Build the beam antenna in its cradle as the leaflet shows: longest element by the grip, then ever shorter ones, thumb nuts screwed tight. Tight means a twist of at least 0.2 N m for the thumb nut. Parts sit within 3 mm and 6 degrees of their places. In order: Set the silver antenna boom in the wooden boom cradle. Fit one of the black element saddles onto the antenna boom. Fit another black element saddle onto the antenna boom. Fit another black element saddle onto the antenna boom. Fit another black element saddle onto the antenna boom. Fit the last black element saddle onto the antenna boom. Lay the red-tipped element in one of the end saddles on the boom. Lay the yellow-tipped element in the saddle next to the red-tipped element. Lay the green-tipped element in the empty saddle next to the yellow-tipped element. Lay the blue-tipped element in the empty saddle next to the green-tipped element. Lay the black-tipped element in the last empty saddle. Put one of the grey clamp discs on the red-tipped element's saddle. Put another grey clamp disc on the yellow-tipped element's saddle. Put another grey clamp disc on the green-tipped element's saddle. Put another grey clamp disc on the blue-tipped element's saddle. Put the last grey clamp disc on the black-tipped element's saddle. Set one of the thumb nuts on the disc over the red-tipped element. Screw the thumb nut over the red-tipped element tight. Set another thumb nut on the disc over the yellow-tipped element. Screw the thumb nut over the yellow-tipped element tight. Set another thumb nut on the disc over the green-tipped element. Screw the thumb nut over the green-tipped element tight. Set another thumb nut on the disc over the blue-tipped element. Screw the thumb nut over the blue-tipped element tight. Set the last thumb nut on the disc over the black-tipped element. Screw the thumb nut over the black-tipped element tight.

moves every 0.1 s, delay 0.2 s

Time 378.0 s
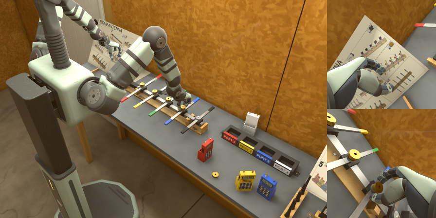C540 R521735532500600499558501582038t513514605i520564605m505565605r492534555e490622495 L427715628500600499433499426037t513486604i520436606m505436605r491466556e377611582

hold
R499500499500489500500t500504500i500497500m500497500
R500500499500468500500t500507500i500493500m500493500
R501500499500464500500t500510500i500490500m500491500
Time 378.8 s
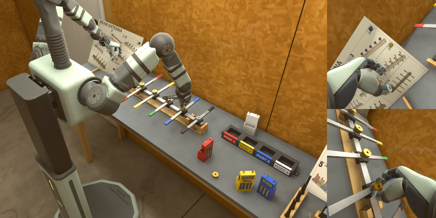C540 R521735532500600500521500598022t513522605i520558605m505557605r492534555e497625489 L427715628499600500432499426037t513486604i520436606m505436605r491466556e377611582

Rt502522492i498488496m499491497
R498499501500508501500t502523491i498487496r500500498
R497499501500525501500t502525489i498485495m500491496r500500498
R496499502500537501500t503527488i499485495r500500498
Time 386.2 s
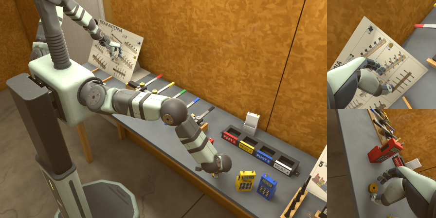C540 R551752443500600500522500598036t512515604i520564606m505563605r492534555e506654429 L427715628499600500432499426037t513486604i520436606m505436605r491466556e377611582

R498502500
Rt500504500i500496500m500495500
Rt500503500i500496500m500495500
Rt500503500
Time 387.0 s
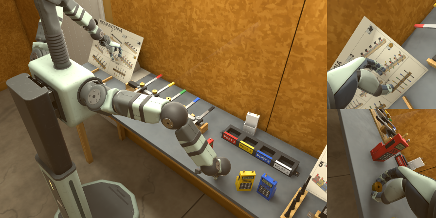C540 R551754443500600500522500598022t512520604i520556605m505555605r492534555e506656428 L427715628500600500432499426037t513486604i520436606m505436605r491466556e377611582

R500488502t502517495m500491497
R502479506500498500500i499491498
R507475517500492500500t501514496i499492498r500500498
R512475529500486500500t501513497r500500498
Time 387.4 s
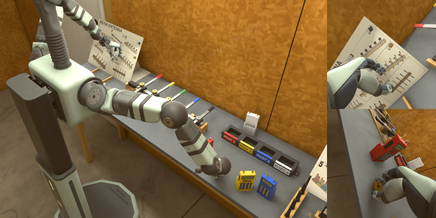C540 R552750444500600500521500598019t513523604i520555605m505553605r492534553e506652430 L427715628499600500432499426037t513486604i520436606m505436605r491466556e377611582

R517474535499483500500t500511497i499494498m499494498r500500498
R518473537499483500500t500510498i499495499m499495499r500500498
R518473538500483500500t500508498i499496499m500496499r500500498
R517473539500482500500t501507498r500500498
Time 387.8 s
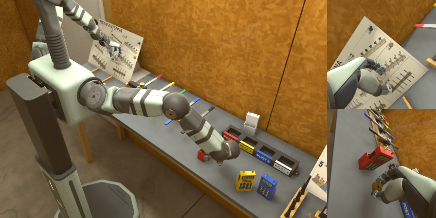C540 R559740457500600499500501600019t513522604i520554605m505553605r492534551e509651437 L427715628499600500432499426037t513486604i520436606m505436605r491466556e377611582

R514472539500479500500t501506498i499497499m500497498r500501498
R508473539500476500500t501506499
R493476537501471500500t500506499m500497499
R478481536501466500500t500510498i500495499m500496499r500501500
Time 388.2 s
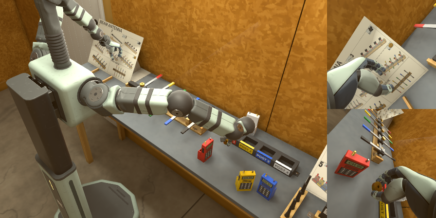C540 R566728474500600499469501595020t513521604i520555605m505553605r492534548e512657445 L427715628499600500432499426037t513486604i520436606m505436605r491466556e377611582

R469488536500466499500t500512497m500495498
R466494537500469499500i499494498m500494498r499501499
R466501537500476500500t501510497
R468508538500483501500t501509498i499495499m500495499
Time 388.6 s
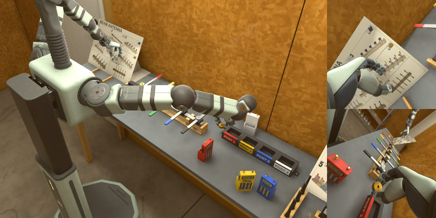C540 R558722490501600500428501569019t512522604i520554605m505553605r492536548e514654457 L427715628499600500432499426037t513486604i520436606m505436605r491466556e377611582

R470512539500486501500
R471512538500487500500
R476509530500490500500t500508498m500496498
R482506521500493500500t500507499i500496499
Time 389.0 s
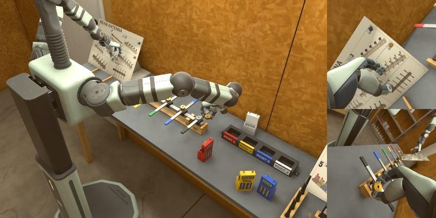C540 R545726507500600500412500547019t512522604i520554605m505553606r491536547e513651471 L427715628499600500432499426037t513486604i520436606m505436605r491466556e377611582

R490503510t500506499i500497499m500497499r500500501
R496500502t500505499r501500502
Ri499498499m500498499r501499502
Rr500499502
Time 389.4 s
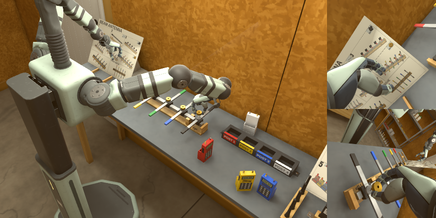C540 R539729515500600499408501539020t512521604i520554605m505553606r491536548e512651477 L427715628500600500432499426037t513486604i520436606m505436605r491466556e377611582

Rt501505499r500499502
R498501501501500500500t501507499m500497499
R498504501501500501500t501509498i500496499m500496498r500501500
R498507500r500501498
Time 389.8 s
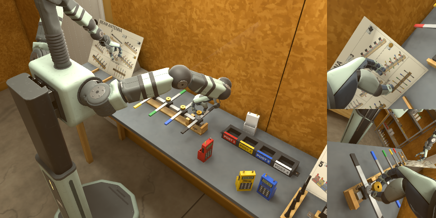C540 R539729516500600500408500539020t513521604i520555605m505553605r492535550e512651477 L427715628500600500432499426037t513486604i520436606m505436605r491466556e377611582

R498509499i499495499
R498508500r500500498
R498506500
R498503500
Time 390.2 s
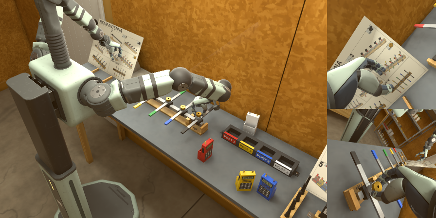C540 R539733516499600500408499539019t513522604i520554605m506553605r492536548e513655477 L427715628500600500432499426037t513486604i520436606m505436605r491466556e377611582

hold
hold
R499500500500523500500t500508498i500496499m499496499
R500500500500546500500e496465488
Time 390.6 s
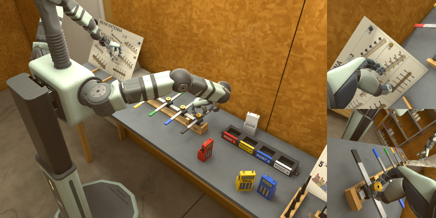C540 R539734516499600500408499539020t513522604i520554605m506553605r492536548e513655477 L427715628500600500432499426037t513486604i520436606m505436605r491466556e377611582

R500499499501553500500
R500499498501554500500
R501499499500554500500
R501499499500554500500
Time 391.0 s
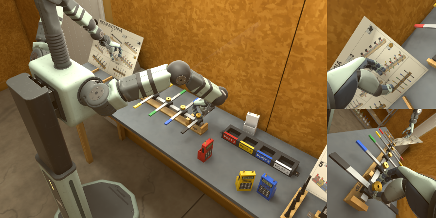C540 R539734516499600501451499587019t512522604i520554605m505553605r492536547e509639471 L427715628500600500432499426037t513486604i520436606m505436605r491466556e377611582

R500499499501554500500t502507499
R500500498500554500500
R500500498500553500500t502506499
R500500498500552500500m501497499r500500501
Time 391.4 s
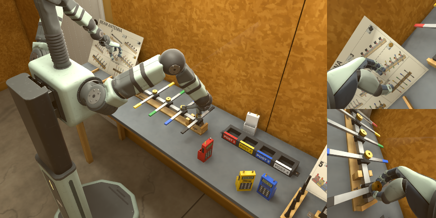C540 R539734515499600501532499595019t512522604i521555605m505553605r492536547e503627470 L427715628500600500432499426037t513486604i520436606m505436605r491466556e377611582

R499500498500550500500t501505499i499496499
R498500498500547500500t500505499
R498500498500546500500m500498499r500500501
R498500498500547500500
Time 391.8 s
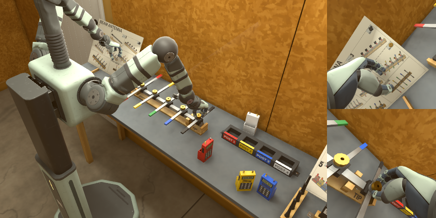C540 R539734515500600500593500537019t513522604i521555605m506553605r492536548e496622483 L427715628500600500432499426037t513486604i520436606m505436605r491466556e377611582

R498500498500549500500
R497501498500552500500
R497501498500554500500
R497500498500555501500i499495499
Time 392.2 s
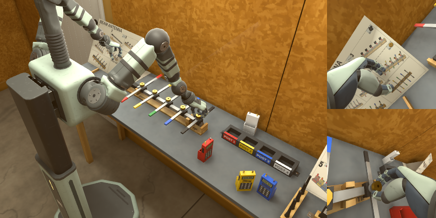C540 R539734514501600500594499465020t513522604i521555605m506554605r492536549e491626500 L427715628500600500432499426037t513486604i520436606m505436605r491466556e377611582

R497500499500555501500t501506499
R497501499500555501500
R497500499500555501500
R497500498500554501500t501506499i499496499
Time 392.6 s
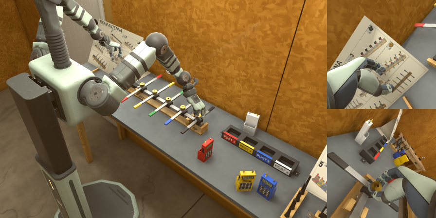C540 R538734515501600499536499407019t513522604i521555605m506553605r492536549e492639509 L427715628500600500432499426037t513486604i520436606m505436605r491466556e377611582

R498501499500548501500t500504499i499497499m500499500
R498501500500531501500t500501500i500499500m500501500
R498500499500514500500t501500500i500501500
R498499498501505500500i500501500m500501500
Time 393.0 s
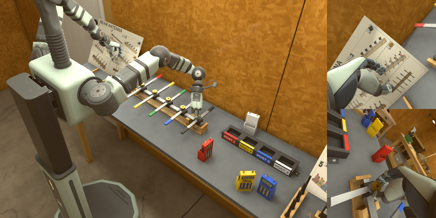C540 R538734515500600499472499404020t512521604i520555605m506552605r492536549e493656514 L427715628500600500432499426037t513486604i520436606m505436605r491466556e377611582

Rt501499500i500501500m500502500
Rt500499500i500501500m500502500
Rt500496500i500504500m500504500
Rt500493500i500507500m500509501r500499502
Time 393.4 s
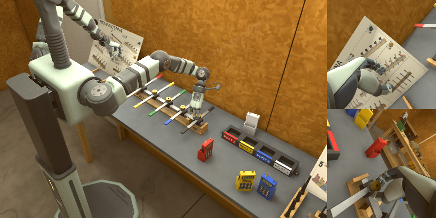C540 R538734515500600500464500407024t513519605i521557606m506555605r492536549e493657514 L427715628500600500432499426037t513486604i520436606m505436605r491466556e377611582

R499500498t500495500i499506500r500499504
R499500497t500498500m500506500r500499504
R499500496r500499504
hold
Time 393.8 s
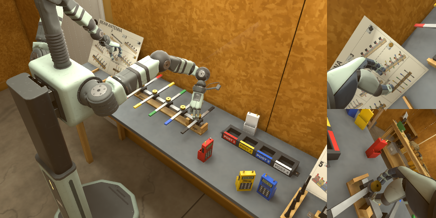C540 R538734515500600500464500407036t513514605i520563606m506563606r492534552e493657514 L427715628500600500432499426037t513486604i520436606m505436605r491466556e377611582

hold
Rr500500501
R499500498500499500500
R500499498500484500500
R502498498500462500500
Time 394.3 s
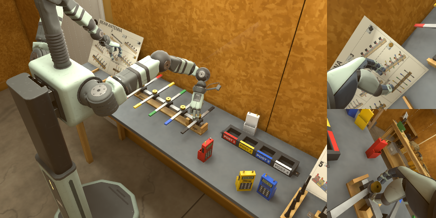C540 R538735515500600500465500406036t513515605i520563606m506564605r492534555e493656514 L427715628500600500432499426037t513486604i520436606m505436605r491466556e377611582

R502497499500450500500
R501498499500447499500e495460488
R500498499500447499500
R500499499500447499500
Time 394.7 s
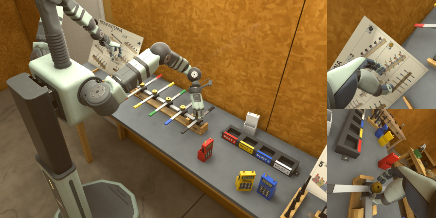C540 R539734514499600499532499405036t513515605i520563606m506564605r492534555e493640509 L427715628500600500432499426037t513486604i520436606m505436605r491466556e377611582

R501500499501447500500
R501499499501447500500
R501499499501448499500
R501499499500447499500
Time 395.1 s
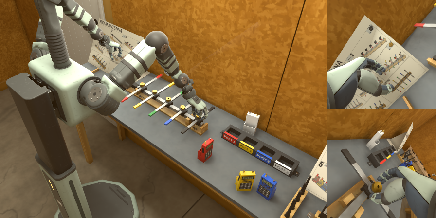C540 R539734515499600499595501469036t513515605i520564606m506564605r492534555e491627500 L427715628500600499432499426037t513486604i520436606m505436605r491466556e377611582

R501499499500449499500
R502499499501452500500
R502499499500454500500
R502499499500453499500
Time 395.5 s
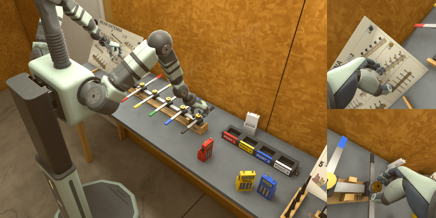C540 R539734515499600499591501543036t513515605i520564606m506564605r492534555e497622483 L427715628500600500432499426037t513486604i520436606m505436605r491466556e377611582

R501499500500451500500
R501499500500448500500
R500499500500447500500
R499500500500447500500
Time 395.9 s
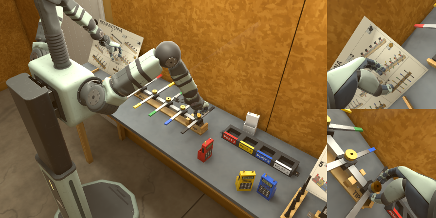C540 R540734515500600499536501593036t513515605i520564606m506564605r492534555e503626470 L427715628500600500432499426037t513486604i520436606m505436605r491466556e377611582

R499500500500446500500
R499500499500446500500
R498500499500447500500
R497499500500448500500
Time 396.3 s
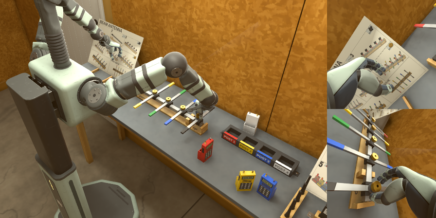C540 R540734516500600500456500590036t513515605i520564606m506564605r492534555e509637471 L427715628500600500432499426037t513486604i520436606m505436605r491466556e377611582

R496499499499448500500
R496500498499447500500
R497500498499447500500e501539519
R497499498499448500500
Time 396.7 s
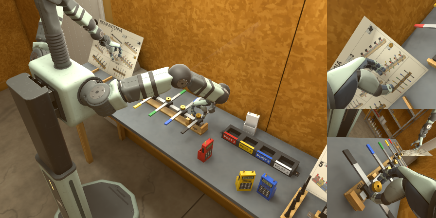C540 R539734516500600500408500538036t513515605i520564606m506564605r492534555e513655477 L427715628500600500432499426037t513486604i520436606m505436605r491466556e377611582

R496498499499448500500t500503500i500497500m500498500
R496499499499448500500t500506500i500494500m500495500
R496499500500454500500i500494500e490503528
R497499500500474500500t500505500i500494500m500495500e493496517
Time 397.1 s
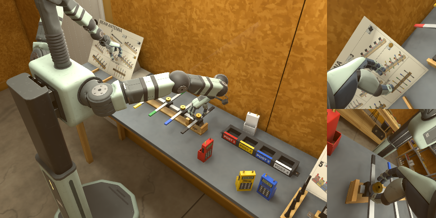C540 R539734515500600500408500460032t513517605i520561606m506562605r492534555e510664488 L427715628500600500432499426037t513486604i520436606m505436605r491466556e377611582

Rt500500499i500495500m500495500
Rt500499500m500495500
Rt500506499i500497499m500499500
R499499498500504500500t501516497i499494498m499497498r500500498
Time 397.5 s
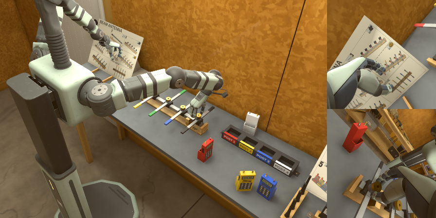C540 R538734516499600500420500440024t513519604i520555606m506556605r492534555e508663493 L427715628500600500432499426037t513486604i520436606m505436605r491466556e377611582

R499499499500524499500t502524492i499490496m499493496
R500499499500546499500r500500497
R500499498500555500500t504521493i498487496m500493498
R499498498500557500500t505518494r500500498
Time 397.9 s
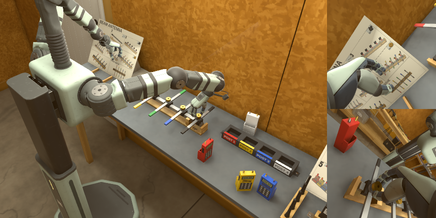C540 R539734516500600500402500482017t510524604i521555605m505554603r492534553e510661487 L427715628500600499432499426037t513486604i520436606m505436605r491466556e377611582

R499498498501557500500t505517495i498488496m500493498r500500498
R500499499501558500500t505515496i498491497m500495498r500500498
R500498499500558500500t505513497i498492498m500496499r500500498
R501498498500558500500t505511497i498493498m500497499r500500498
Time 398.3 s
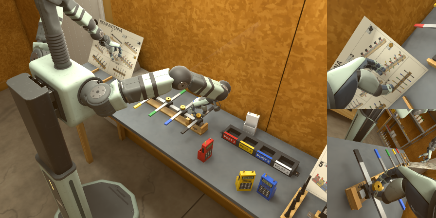C540 R539734516500600499423500563018t511523604i520555605m505554604r492534550e512649475 L427715628500600500432499426037t513486604i520436606m505436605r491466556e377611582

R501499498501557500500t504509498i499493498m500498499r500501498
R501499498501557500500t503507498i499493498m500498499r500501498e490472478
R501499498500557500500
R500499498500557500500t501508498i498491497r500501499
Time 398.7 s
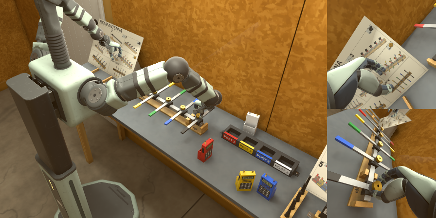C540 R539734515499600500488500599019t514523604i520556606m505554604r492535548e508634465 L427715628500600500432499426037t513486604i520436606m505436605r491466556e377611582

R500499498500557499500t501509498i498490497
R500499498500555499500t500511497m500497499r500501499
R500499498500552499500t501512497i498490497
R500499498500547500500
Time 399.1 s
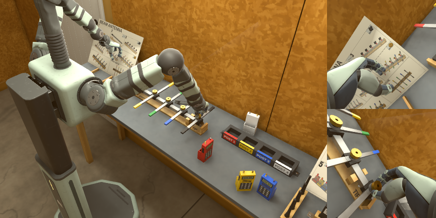C540 R539734515499600499575501566019t513523604i520555605m505553604r492536547e503625467 L427715628500600500432499426037t513486604i520436606m505436605r491466556e377611582

R499499499500546500500
R499499499500547500500
R499499499500549500500
R499500498500552500500
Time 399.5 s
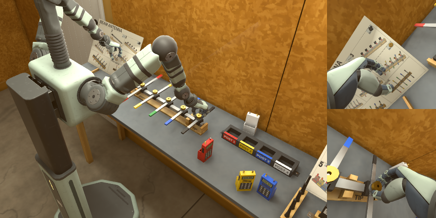C540 R539734514499600499599501511019t513523604i520555605m505553604r492536547e497624486 L427715628500600500432499426037t513486604i520436606m505436605r491466556e377611582

R498500498500556500500
R498500498500558500500
R499500498500558500500
R499500499500557500500
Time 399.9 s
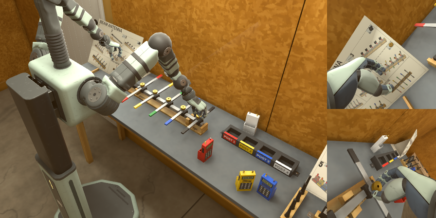C540 R539734514500600500567500426019t512523604i520554605m505553604r492536547e494632501 L427715628500600500432499426037t513486604i520436606m505436605r491466556e377611582

R499500499500555500500t502512497i499492498m500498500
R499500498500550500500
R499500498500546501500
R499500499501536501500t502506499i499496499m500499500e494539516
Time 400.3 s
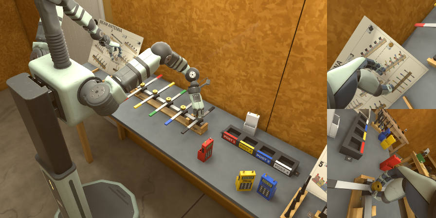C540 R539734515501600499502499400019t512522604i520554605m505553604r492536547e495649510 L427715628500600500432499426037t513486604i520436606m505436605r491466556e377611582

R499500500501521500500t500501500i500501500m500501500e496516507
R499500498500509500500t500499500
Rt500499500i500500499m500501500
Rt501499500i500501500m500501500
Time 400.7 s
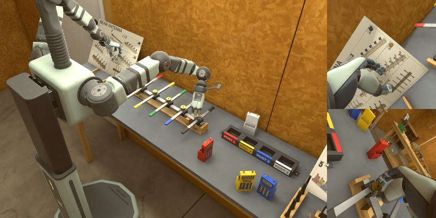C540 R539734515500600500464500407021t511521605i520556606m505554604r492536547e493658514 L427715628500600500432499426037t513486604i520436606m505436605r491466556e377611582

R499499498500500500500i500502500m500502500
Rt501495500i499506500m500505500
R499499498t500494500i500507500m500507500r500499504
Rt500495500m500507501
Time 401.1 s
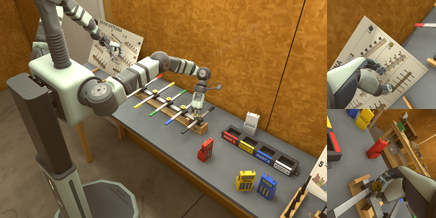C540 R539734515500600499464500407025t512520605i520558605m505556604r492536547e493658514 L427715628500600499432499426037t513486604i520436606m505436605r491466556e377611582

R499499498501499500500r500499504
R499499498501493500500r500499505
R499500497500475500500
R499500496500457500500r500499504
